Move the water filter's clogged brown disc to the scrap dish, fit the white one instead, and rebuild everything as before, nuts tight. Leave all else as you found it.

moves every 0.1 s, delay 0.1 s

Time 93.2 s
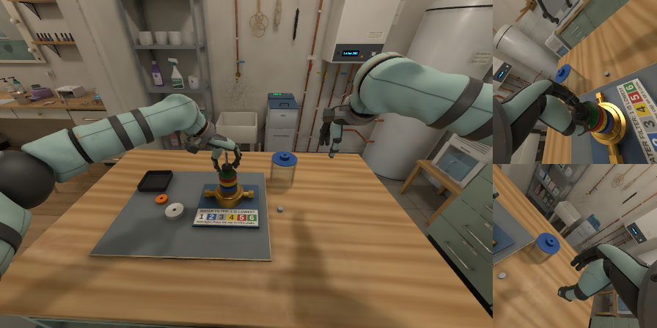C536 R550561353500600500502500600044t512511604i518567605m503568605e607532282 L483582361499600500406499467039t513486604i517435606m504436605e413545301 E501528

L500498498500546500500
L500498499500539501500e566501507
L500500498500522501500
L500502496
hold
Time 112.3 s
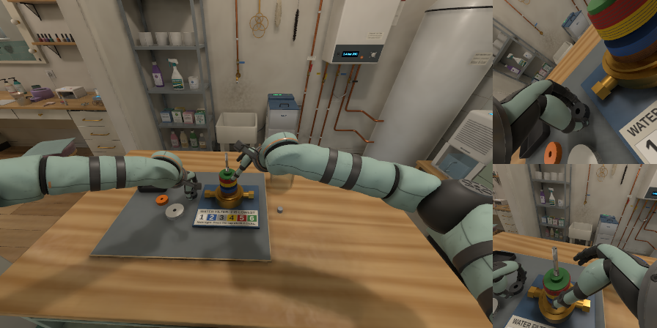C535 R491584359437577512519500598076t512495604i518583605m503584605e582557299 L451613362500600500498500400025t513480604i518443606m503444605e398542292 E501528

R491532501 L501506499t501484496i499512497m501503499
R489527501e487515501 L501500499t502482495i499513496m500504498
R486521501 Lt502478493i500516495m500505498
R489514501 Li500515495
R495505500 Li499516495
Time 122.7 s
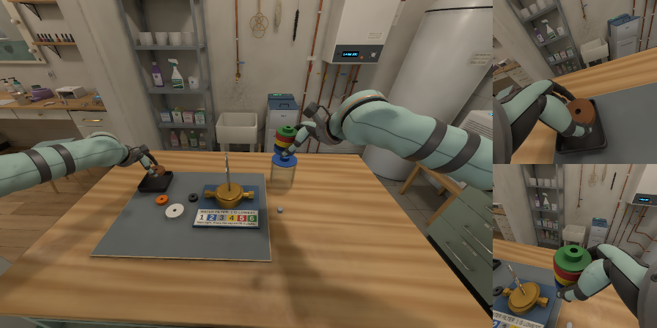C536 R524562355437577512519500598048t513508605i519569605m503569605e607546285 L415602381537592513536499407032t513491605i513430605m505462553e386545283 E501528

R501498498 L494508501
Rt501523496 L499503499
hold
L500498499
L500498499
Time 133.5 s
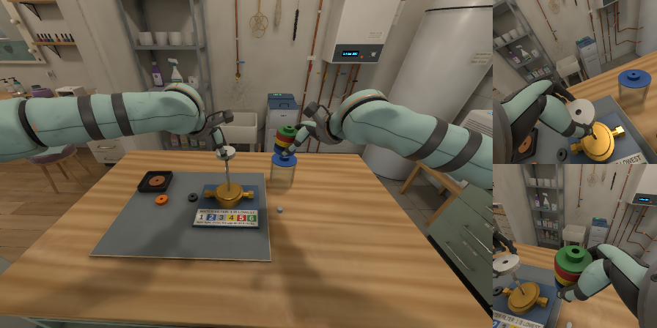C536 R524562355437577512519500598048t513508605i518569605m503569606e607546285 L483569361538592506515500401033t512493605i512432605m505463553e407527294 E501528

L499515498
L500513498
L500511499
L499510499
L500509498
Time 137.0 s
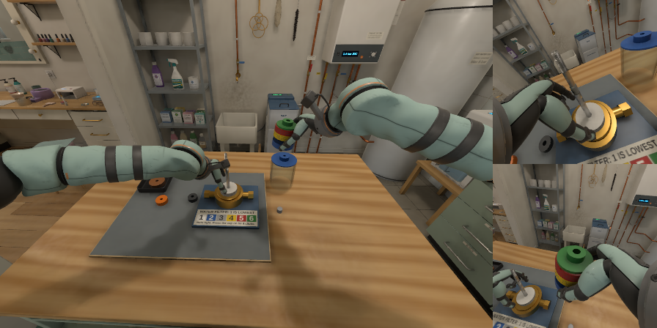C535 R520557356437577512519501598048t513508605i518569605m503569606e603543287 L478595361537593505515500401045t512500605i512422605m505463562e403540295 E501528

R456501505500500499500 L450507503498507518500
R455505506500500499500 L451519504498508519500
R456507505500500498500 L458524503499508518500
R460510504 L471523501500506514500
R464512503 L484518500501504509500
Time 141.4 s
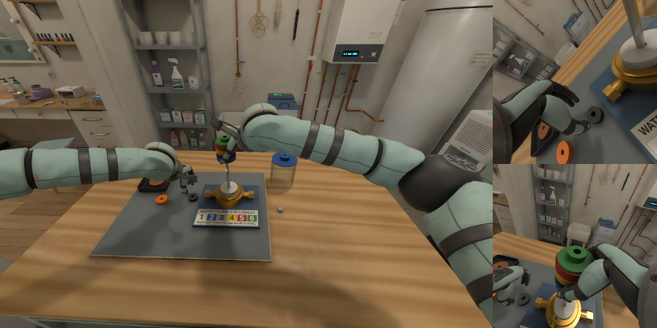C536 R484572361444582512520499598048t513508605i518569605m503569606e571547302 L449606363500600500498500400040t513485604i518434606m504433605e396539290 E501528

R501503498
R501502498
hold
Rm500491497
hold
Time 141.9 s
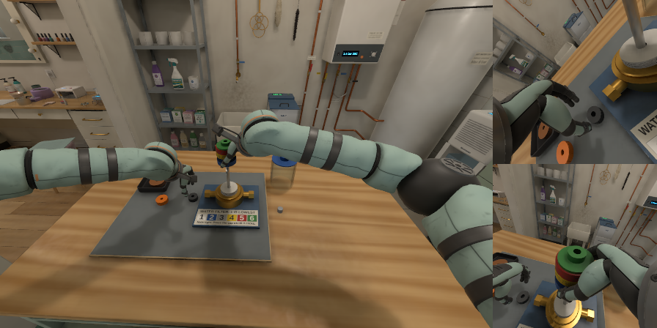C536 R484575361444582512520499598048t513508605i518569605m503569606e572549302 L449606362500600500498500400043t513488604i518433606m504433605e396539290 E501528

hold
R501502499
R501506499
R501507498
R501505498
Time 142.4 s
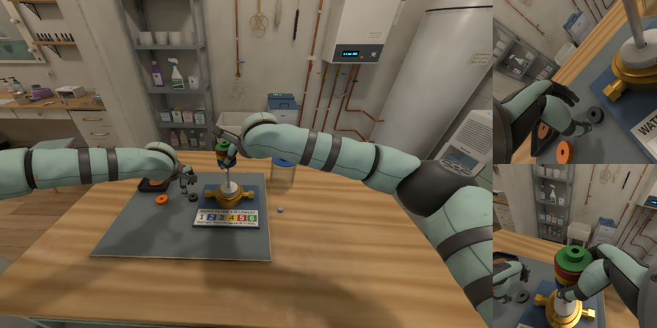C536 R484577361444582512520499598048t513508605i518569605m503569605e572550302 L449606363500600500498500400043t513488604i518433606m504433605e396539290 E501528

R501503499
R501502499
R501501498
R501501498
R501501499
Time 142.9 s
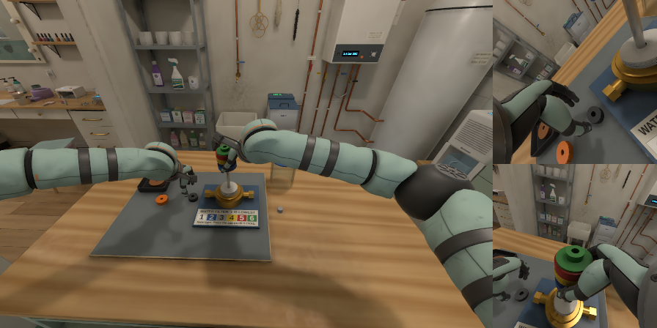C536 R484579361444582512520499598048t513508605i518569605m503569605e572552302 L449606362500600500498500400043t513488604i518433606m504433605e396539290 E501528

R501500499
hold
hold
R501500498 L505508498
R501502498 L508518498
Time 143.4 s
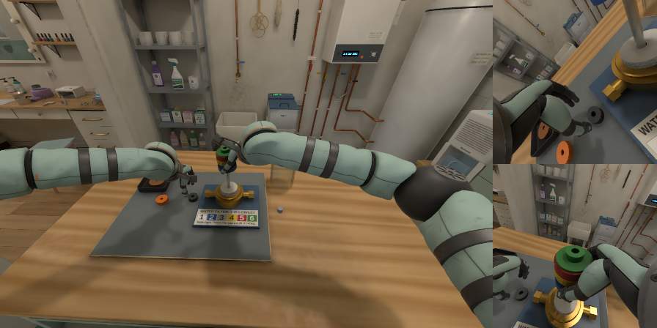C536 R484580361444582512520499598048t513508605i518569605m503569605e572552302 L449606362500600500498500400043t513488604i518433606m504433605e396539290 E501528

R501504499 L506521498
R501505499 L502519499
R501506499 L500510499
R501508498
R501515498
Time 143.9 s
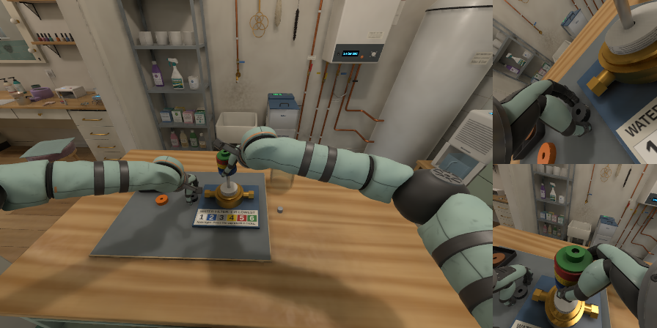C536 R484583361444582512519499598048t513508605i518568605m503569605e572554302 L451616362500600500498500400043t513488604i518433606m504433605e398545292 E501528

R501522499e499511499
R501526499
R501527498
R501522498
R501513499
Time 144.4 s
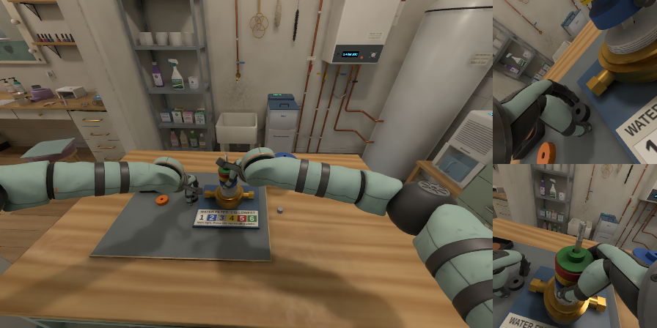C535 R484597361444582512519499598048t513508605i518568605m503569605e572561301 L451616362500600500498500400043t513488604i518433606m504433605e398545293 E501528

R501506499
hold
hold
L501499499
hold
hold
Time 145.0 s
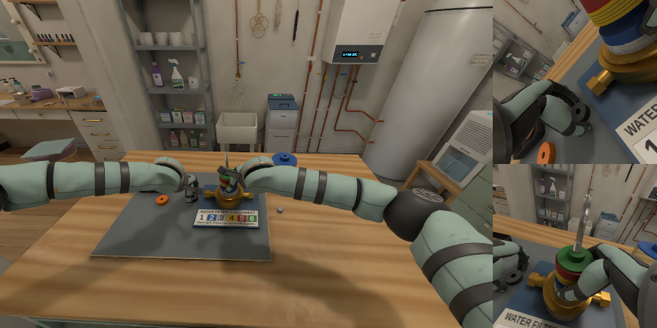C535 R484601361444582512519499598048t513508605i518568605m503569605e572564301 L451616363500600500498500400043t513488604i518433606m504433605e398545293 E501528

Rt500512499i500493500m500496500 Lt500494500i500506500m500505500
Rt499500500i500499500m500499500 Lt500489500i500511500m500511500
Rt500499500i500501500m500501500 Lt500488500i500512500m500512500
Rt500499500i500501500m500502500 Lt500498500i500503500m500501500
Rt500499500i500502500m500502500 Lt501493498i500505498m500500499
Rt500498500i500503500m500503500 Lt501487496i499509497m500502498
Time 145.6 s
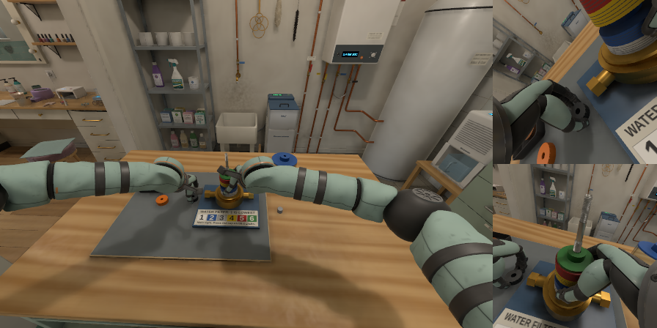C535 R484601361444582512520499598052t513506604i518570605m503571605e572564301 L451616363500600500498500400027t513480605i518441606m503442606e398545293 E501528

Rt500492500i500508500m500508500 Lt501485496i499511497m500504499
Rt499494500m501507500 Lt501486496i499512497m500505499
hold
hold
R505492498i499500500
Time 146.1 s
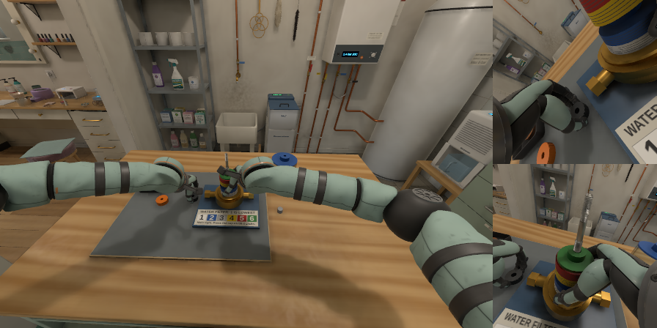C535 R484601361444582512520499598066t513500605i518578605m503578605e572564301 L451616362500600500498500400024t512478604i517442605m503442605e398545293 E501528

R512481496t500501500
R521471498500497498500 L501490499500498500500
R529467503499492495500 L501474499500494500500
R538469511498483490500 L505458498500484500500
R545471523499474483500 L511444498500470500500
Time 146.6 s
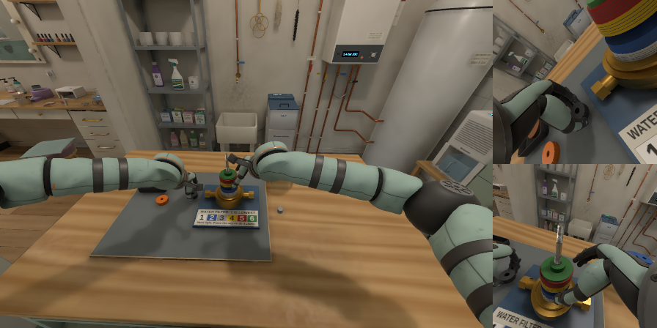C536 R492591362447584509514499599066t513500605i517578605m504579605e579557300 L451611362500600500502500400024t512479604i517442605m503443605e398543292 E501528

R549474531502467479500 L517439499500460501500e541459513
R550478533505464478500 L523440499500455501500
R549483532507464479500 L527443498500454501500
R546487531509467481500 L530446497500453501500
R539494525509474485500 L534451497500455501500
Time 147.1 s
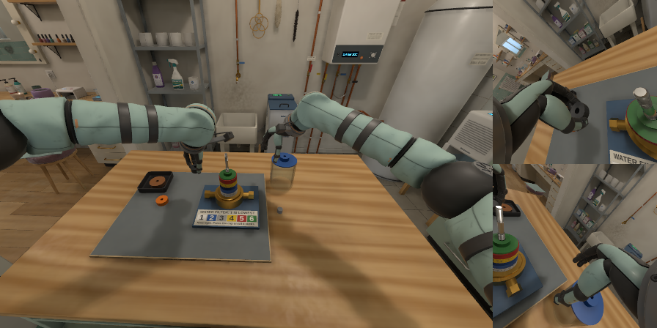C535 R519579378482598492455500590066t513500605i517578605m504579605e579548300 L461581362500600500568499427024t512479604i517442605m503443605e420522297 E501528

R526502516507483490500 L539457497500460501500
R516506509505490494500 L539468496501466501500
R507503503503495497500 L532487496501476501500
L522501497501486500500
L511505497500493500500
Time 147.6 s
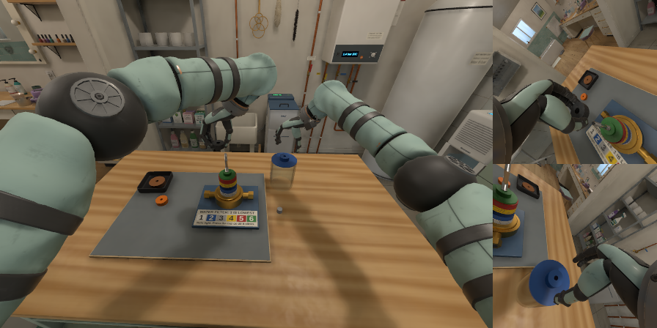C535 R533579387499600500431500572066t513500605i517578605m504579605e569547302 L480563362499600500599500487024t512479604i517442605m503443605e461520296 E501528

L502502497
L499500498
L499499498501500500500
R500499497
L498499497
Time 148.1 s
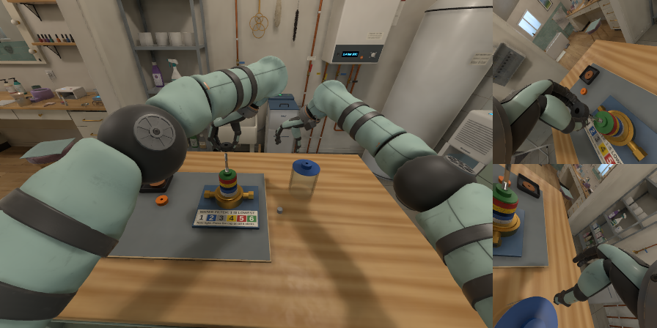C535 R533579387500600500431500572066t513500605i517578605m504579605e569547302 L484564362499600500600501494024t512479604i517442605m503443605e469526296 E501528

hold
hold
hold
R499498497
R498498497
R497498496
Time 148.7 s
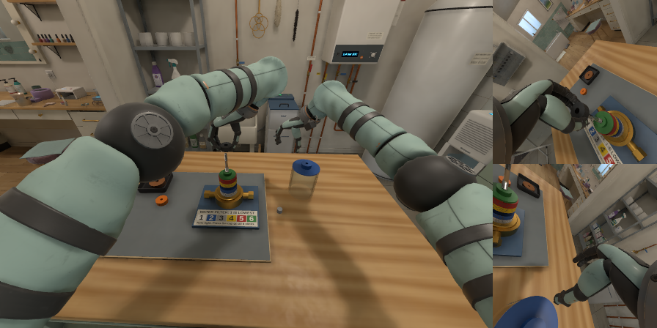C535 R533580387500600500431500572066t513500605i517578605m504579605e569547302 L484564362499600500600501494024t512479604i517442605m503443605e468525296 E501528

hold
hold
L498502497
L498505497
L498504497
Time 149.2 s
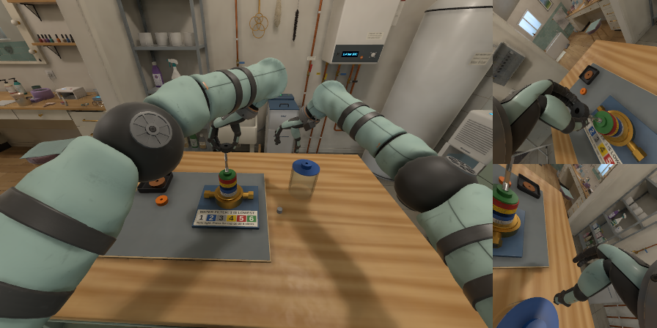C535 R532579387500600500431500572066t513500605i517578605m504579605e570548302 L484565362499600500600501494024t512479604i517442605m503443605e468525296 E501528

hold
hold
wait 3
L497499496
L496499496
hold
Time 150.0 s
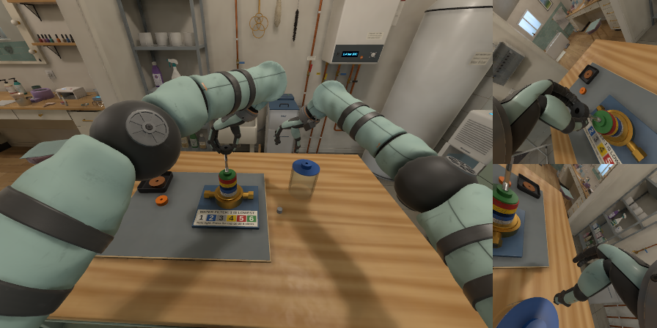C535 R532580387500600500431500572066t513500605i517578605m504579605e570548302 L483566361499600500600501494024t512479604i517442605m503443605e466524296 E501528

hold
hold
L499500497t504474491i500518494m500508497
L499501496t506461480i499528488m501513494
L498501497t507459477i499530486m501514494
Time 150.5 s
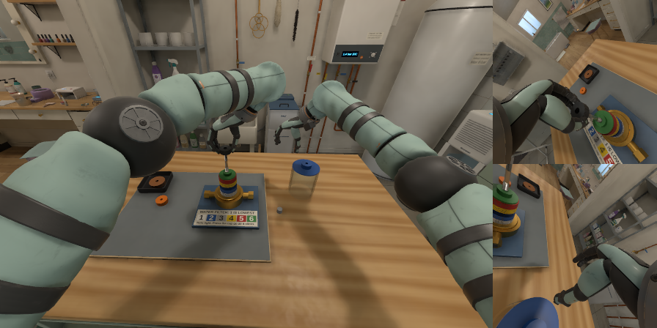C535 R532579387500600500431500572066t513500605i517578605m504579605e570548302 L483567361499600500600501494023t512478604i518442605m503443604e466524296 E501528

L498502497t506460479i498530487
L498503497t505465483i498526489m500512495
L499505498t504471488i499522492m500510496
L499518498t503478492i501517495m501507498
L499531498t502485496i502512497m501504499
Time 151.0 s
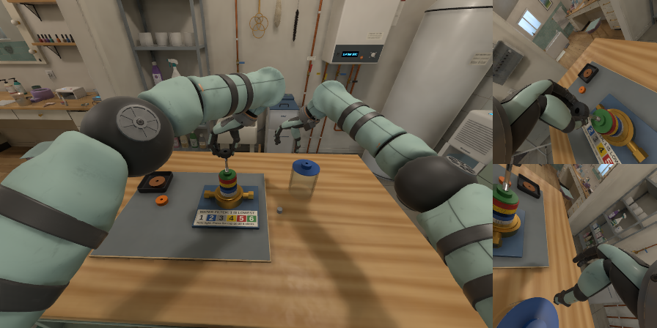C535 R532579387500600500431500572066t513500605i517578605m504579605e570548302 L483570361499600500600501494022t513478604i517442605m502444604e465524297 E501528

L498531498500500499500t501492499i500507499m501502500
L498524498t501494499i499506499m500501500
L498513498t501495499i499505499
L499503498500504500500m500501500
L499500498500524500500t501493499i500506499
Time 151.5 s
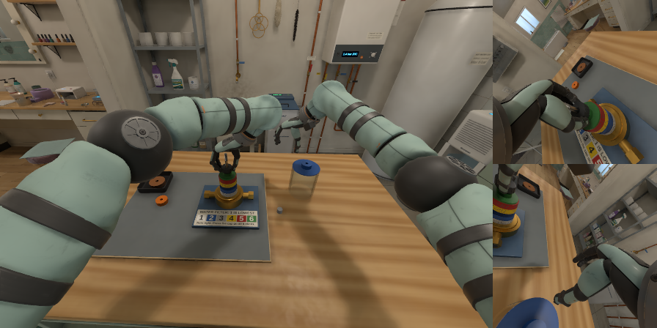C535 R532579387500600500431500572066t513500605i517578605m504579605e570548302 L483583361500600500600500493024t513479605i518442606m503443605e463528299 E501528

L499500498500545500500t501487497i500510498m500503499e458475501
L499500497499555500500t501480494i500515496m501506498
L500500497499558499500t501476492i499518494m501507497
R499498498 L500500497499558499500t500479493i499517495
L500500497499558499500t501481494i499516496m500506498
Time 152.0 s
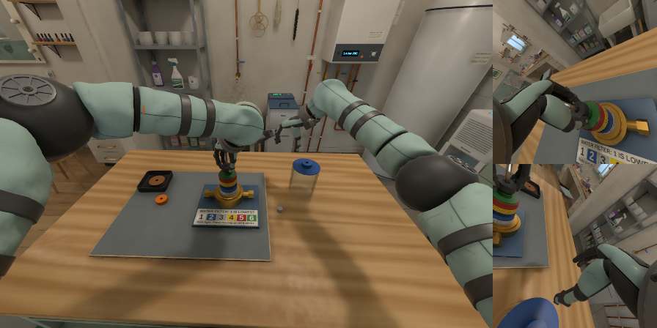C536 R532579387500600500431500572066t513500605i517578605m504579605e570547302 L483583360500600500557500418022t513477604i518441606m503443605e440519299 E501528

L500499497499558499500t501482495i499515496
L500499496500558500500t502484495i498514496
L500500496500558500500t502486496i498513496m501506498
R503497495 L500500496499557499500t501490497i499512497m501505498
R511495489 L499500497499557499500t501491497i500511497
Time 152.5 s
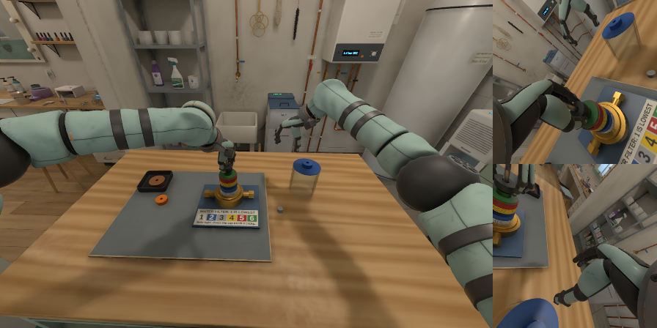C536 R533579386500600500431500572066t513500605i517578605m504579605e571547302 L483582360499600500453499412023t512476604i518440606m503442605e413531297 E501528

R521493482 L499499497500557500500t502487496i500516496m501507498
R531491476 L500499497500558500500t503481494i499519494m501509497
R534491473 L499500497499558500500t504474490i498524492m501512496
R525497479 L499499497499553500500
R514504488e513502493 L499498498500549500500t505475490i499522493m501510496e565510514
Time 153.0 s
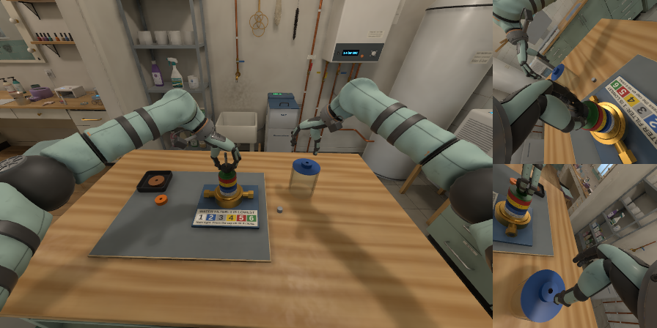C536 R545576377500600501431500572066t513500605i517578605m504579605e589549296 L482582360499600500400499499022t511477604i517441605m503443605e416547301 E501528

R506506493 L498499498500537500500t505476491i501519494
R502503496 L498500496499517500500t503480493i501516495m501507497
R500501497 Lt502484495i500513496m500506498
L497499496500501500500t503486496i499511497m500504498
Lt503488497i499510498m500504499
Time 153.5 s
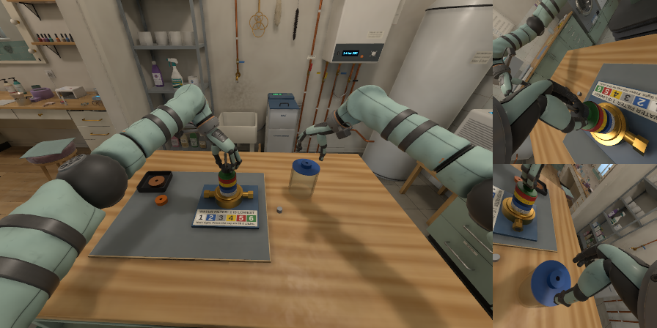C536 R549579375500600500431500572066t513500605i517578605m504579605e594550293 L482583361500600500408500540023t511478604i518442605m503443605e436549305 E501528

Li499510498
Lt503487497i499512497
Lt504485496m501505498
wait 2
Lt504483495i500513496
Lt504482495i500514496m500506498
R498497499 Lt504481494i500515496
Lt504480494
R499498498 Lm501506498
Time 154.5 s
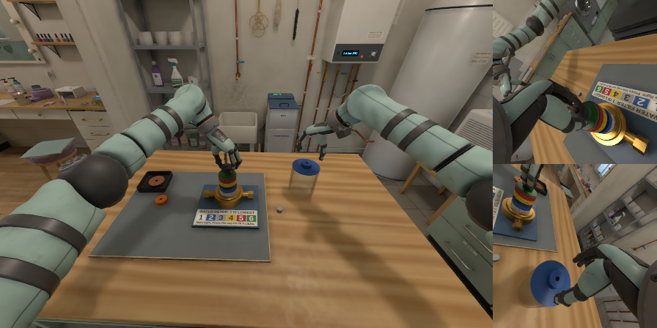C536 R549579375500600500431500572066t513500605i517578605m504579605e594550294 L482583361500600500409500540023t512478604i518442606m503444604e436549305 E501528

Lt504481494
Lt503486496i499511497m501504498
L498499496500498500500t501495499i500504499m500501499
R498498498 L499498496500495500500t500501500i500499500m499500500e498508500
L499498497500488500500t500501500i500498500m499499500e489513499
L499498497500478500500t501501500i500498500m500498500
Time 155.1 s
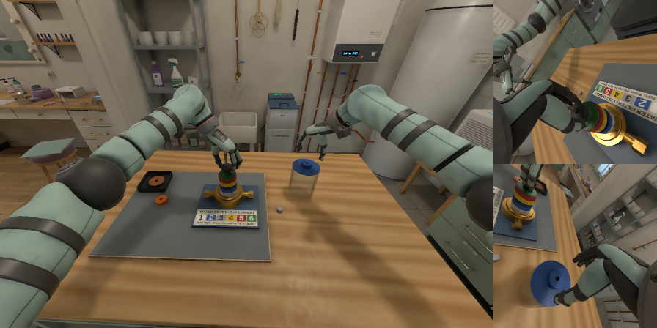C536 R549579375500600500431500572066t513500605i517578605m504579605e594550294 L482583361500600500406500535026t511480604i519441606m502443605e435550305 E501528

L499498498500464500500t501501500i500497500m500497500
L499498498500452500500t501505500i500495500m500494500
L499498498500448499500t502506500
L500498498501447499500t501504500i499497500m501496501
L501499498501447499500
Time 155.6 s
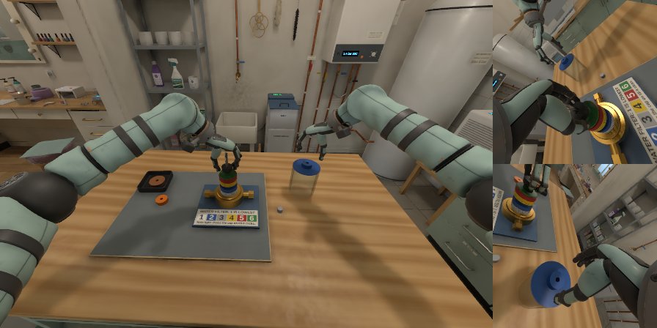C536 R549579375500600500431500572066t513500605i517578605m504579605e594550294 L482583361499600500410499457037t512485604i518436606m502436605e414554301 E501528

L501498499500447499500
L500498499500446499500
L500498499501446499500
L500498499501446499500
L500498500500446500500
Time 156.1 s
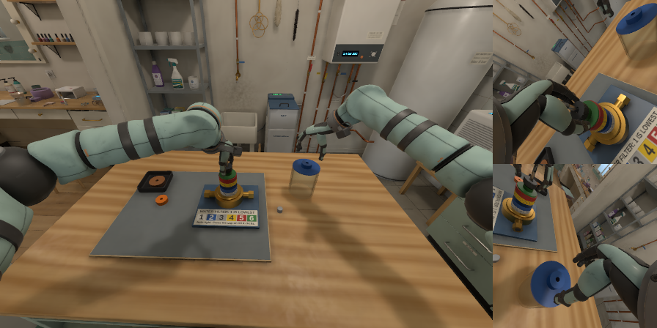C536 R549579375500600500431500572066t513500605i517578605m504579605e594550294 L483583360500600500489500401039t512486604i518435606m503435606e413542300 E501528

L500498500500446501500
L500498499500446501500e554476504
L500498498500446501500
L499497498500446501500
L499498498500451500500
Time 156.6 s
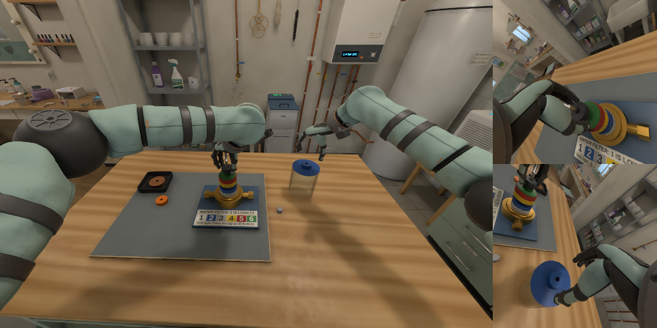C535 R549580376500600500431500572066t513500605i517578605m504579605e594550294 L482583361500600500580500439039t512486604i518435606m503435606e438530303 E501528

L499500498500457501500e557503492
L499499498500466501500e554503488
L500495499501483500500
L500495498
hold
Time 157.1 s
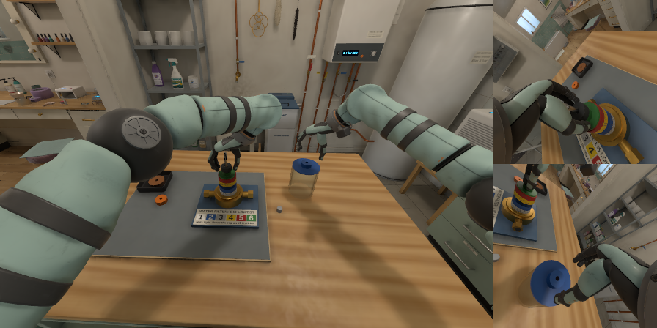C536 R548579375500600500431500572066t513500605i517578605m504579605e593550294 L482582361499600500600501494039t512486604i518435606m503435606e462528299 E501528

L497499498
hold
hold
L499499499
L499499499
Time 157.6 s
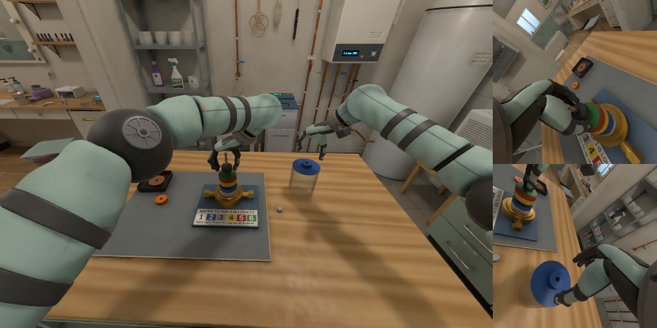C536 R549579375500600500431500572066t513500605i517578605m504579605e594550294 L482582361499600500600501494039t512486604i518435606m503435606e463528299 E501528

hold
hold
Lt500497500i500503500m500502500
Lt500494500i500506500m500506500
Li500506500
Lt500495500i500506500m500506500
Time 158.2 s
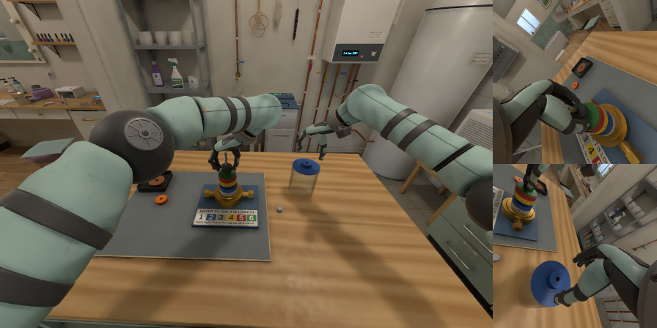C536 R549579375500600500431500572066t513500605i517578605m504579605e594550294 L483582361499600500600501494031t513482604i518439606m503439606e463529299 E501528

Lt500498499i500503499m500501499
Lt501484496i500511497m500504498
Lt503474491i499517494m500508497
Lt503471489i499519493m500508497
L498498498500501499500t503468487i499521492m501509497
L497498498500519499500t504465483i499524490m501511496
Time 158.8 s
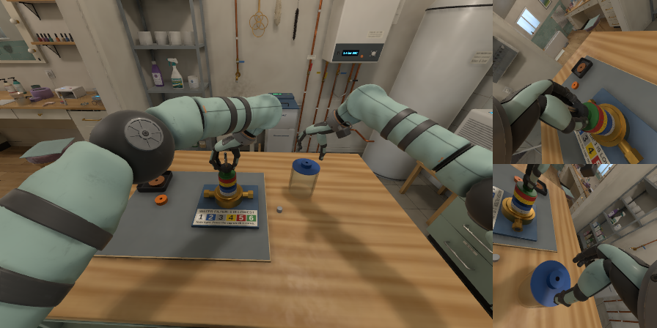C536 R548579375500600500431500572066t513500605i517578605m504579605e593550294 L483583361500600500600500494023t513478604i517443605m503443604e463529299 E501528

L497499498500542500500t504466484
L498499497500555500500t503467485i501522491m500509496
L498498497500558499500t500469486i504521492m501507497
L498498498500558499500t497474490i503518494m501505498
L498499498500558500500t496478492i501515495m501504498
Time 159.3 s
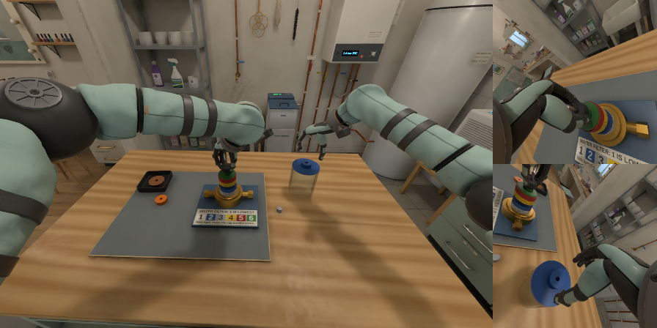C536 R548579375500600500431500572066t513500605i517578605m504579605e594550294 L483583361500600500561500421022t517478604i517443605m503444604e440520300 E501528

L499499498500557500500t496482494i500513496m500504499e447520498
L498498498499558500500t496483495
L498499498499558499500
L498499499500558499500t499484495i499512496
L497498499500557499500i499511497
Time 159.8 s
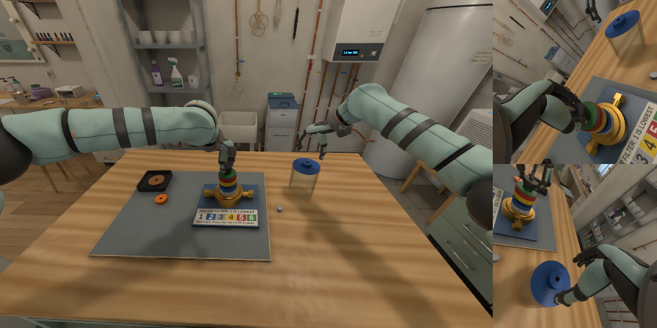C536 R549579375500600500431500572066t513500605i517578605m504579605e594550294 L483582360499600499457499410023t511478604i519443605m503442605e413530298 E501528

L497498500500557499500t501480493i499513496m501507497
L498499500500558499500t502474490i499518494m501509497
L498499500500557499500t502471488i498520493m501510496
L499498500500553499500t503468487i498522492m500513496
L499497500500548500500t502469487e560510513
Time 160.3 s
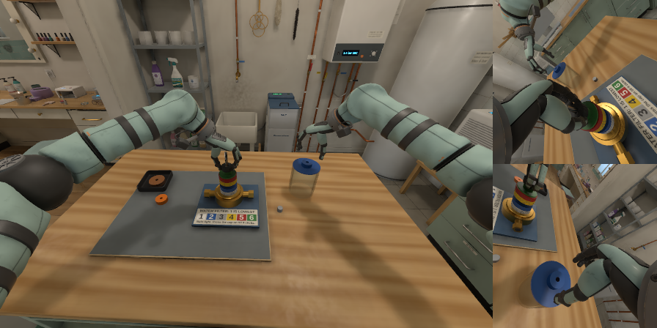C536 R549578375500600500431500572066t513500605i517578605m504579605e594550294 L483582360500600500400500495023t513478604i518443605m504442604e416547302 E501528

L499498500500540500500t501472489i499521493m500512497
L500499499499522500500t499477491i499518494m501509496
L500499498500507501500t498483495i499514496m501507498
Lt497488496i499510497m501505498
Lt497491498i499507498m500504499
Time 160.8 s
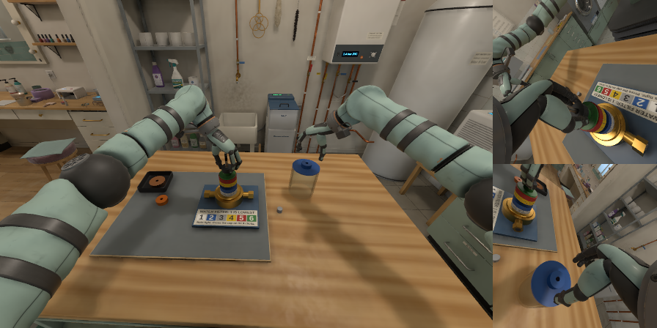C535 R549579376500600500431500572066t513500605i517578605m504579605e594550294 L482583361500600500409500540023t513478604i519443605m504443605e437549306 E501528

L499499499500499500500t498494499i499505499m500503499e506504500
L499499499500498500500t500498500i500501500m500501500e503506500
L499499498500494500500t501500500i501500500m500499500e495507500
L499499499500486500500t500501500i500499500m500499500
L499499499500476500500t500501500i500498500m500498500
